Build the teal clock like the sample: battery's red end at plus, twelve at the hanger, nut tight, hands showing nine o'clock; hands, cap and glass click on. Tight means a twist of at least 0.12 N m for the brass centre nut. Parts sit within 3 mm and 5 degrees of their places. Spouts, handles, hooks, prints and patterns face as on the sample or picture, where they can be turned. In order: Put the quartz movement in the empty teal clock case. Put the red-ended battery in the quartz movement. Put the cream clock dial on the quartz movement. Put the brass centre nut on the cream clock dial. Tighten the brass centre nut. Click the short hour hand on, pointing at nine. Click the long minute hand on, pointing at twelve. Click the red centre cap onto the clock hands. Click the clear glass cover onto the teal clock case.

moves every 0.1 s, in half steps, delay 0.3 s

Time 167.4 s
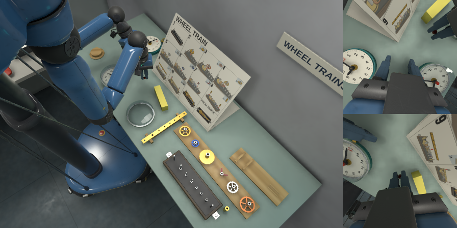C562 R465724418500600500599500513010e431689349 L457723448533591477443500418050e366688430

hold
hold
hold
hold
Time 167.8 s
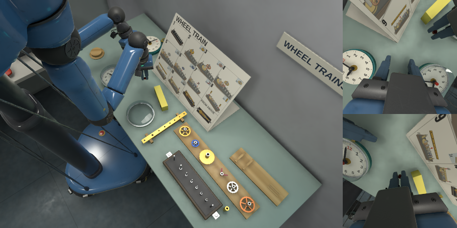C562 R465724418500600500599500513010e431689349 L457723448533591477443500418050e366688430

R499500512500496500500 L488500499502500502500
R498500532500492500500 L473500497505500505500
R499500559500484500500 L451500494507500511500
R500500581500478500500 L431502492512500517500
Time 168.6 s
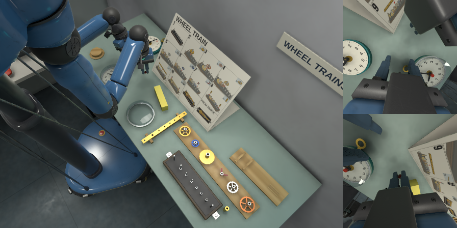C562 R465724429500600499597500524010e435689359 L447723446526595483443501418050e360689428

R499500609500470500500 L424500491512500519500
R499500607502470500500 L442500491510500515500
R501500605502470500500 L461500495507500511500
R502500600502472500500 L475500497503500508500
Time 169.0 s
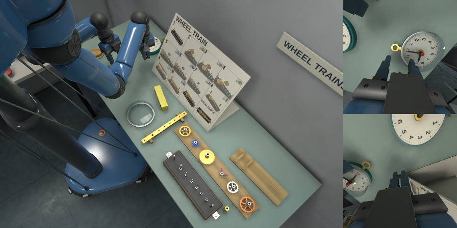C562 R464724453500600499589500545010e440684379 L426724444509599494443500418050e348689423

R508500586502478500500
R512502565502484500500
R510508535502490500500
R505514511
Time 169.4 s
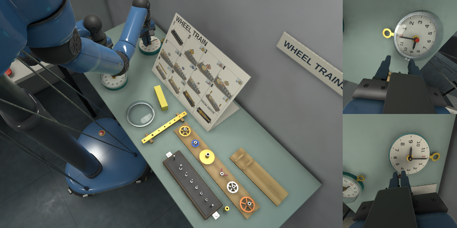C562 R464725476500600499577500564010e444673399 L416724442501600500443500418050e342688422

R502512502502498500500
hold
hold
hold
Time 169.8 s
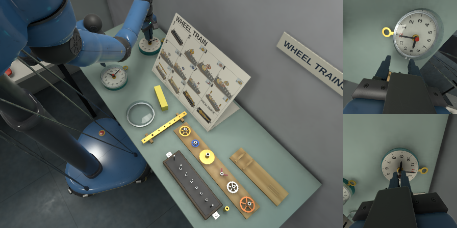C562 R466726485501600499571500570010e446666408 L416724443500600499443500418050e342689422

hold
hold
R498498500
hold
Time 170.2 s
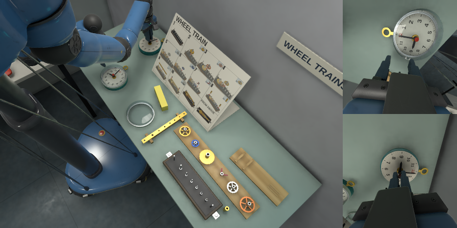C562 R466727485501600500571499571010e446666408 L416724442500600499443500418050e342689422

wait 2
R498502502
R499506504
R498508502
R498508500
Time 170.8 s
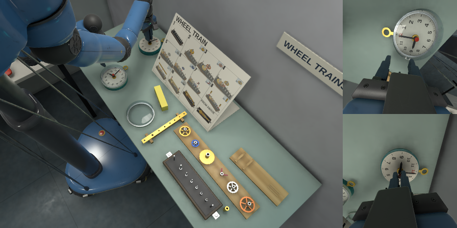C562 R466727485501600500571500571010e446666408 L416724442500600499443500418050e342689422

R498506500
R500504500
hold
R502502502
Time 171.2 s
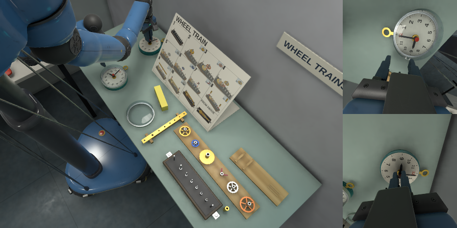C562 R465729486501600500571500571010e446666408 L416724442500600499443500418050e342689422

R500502502
R498502500
R498502498
hold
R500502496
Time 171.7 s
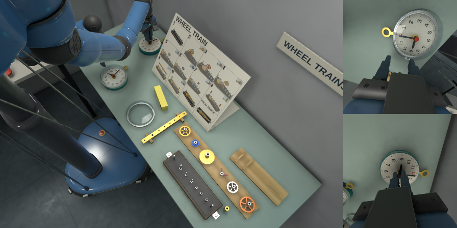C562 R465729486501600500571500571010e446666409 L416724442500600499443500418050e342688422

R501502496
R502502500
hold
R500506500 L500500500
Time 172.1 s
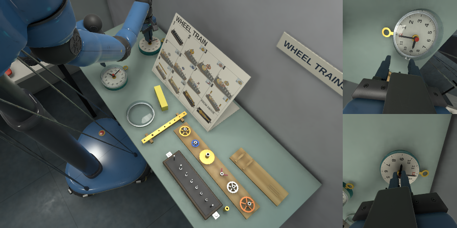C562 R465729486501600500571499571010e446666408 L416724442500600499443500418050e342689422

R500508500
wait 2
R500506498
R500502498
R500500498
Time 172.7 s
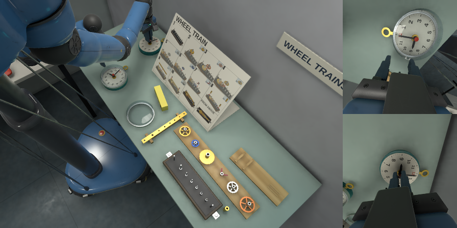C562 R465729486501600500571499571010e446666409 L416724442500600500443500418050e342688422

R500498500
hold
R500500500
R500502500
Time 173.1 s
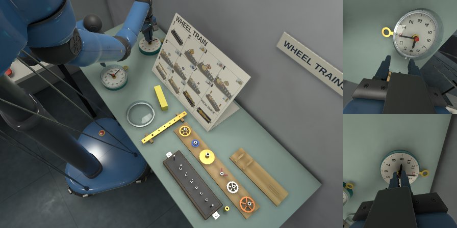C562 R465729486501600500571500571010e446666408 L416724442500600499443500418050e342689422

R498502502
hold
R498502500
R498502498
R498502496
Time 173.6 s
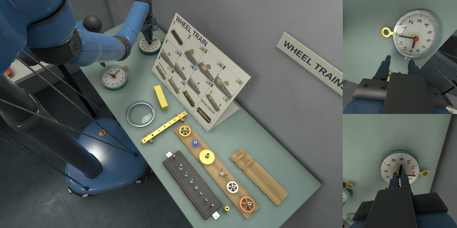C562 R465729486501600500571499571010e446666409 L416724442500600500443500418050e342688422

R500502496
R501502496
R504502498
R504502500
